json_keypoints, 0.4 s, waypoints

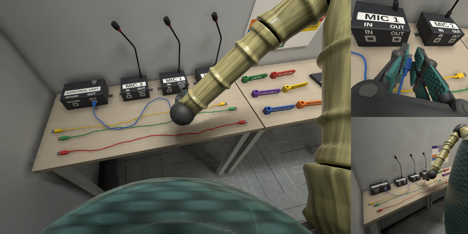R 675 -67 83, 86 -16 -49, -18 -98 0, 14. Base. Camera 125 -2 632, 61 -1 -79, -1 -100 0
{"arm": {"points": [572.1, -47.9, 142.5, 677.8, -50.4, 83.3, 671.6, -83.7, 83.2]}, "base": [0.0, 0.0, 0.000]}

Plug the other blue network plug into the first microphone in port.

{"arm": {"points": [576.9, -20.9, 125.4, 678.3, 5.8, 66.1, 681.4, -14.0, 66.0]}, "base": [0.2, 0.0, 0.000]}
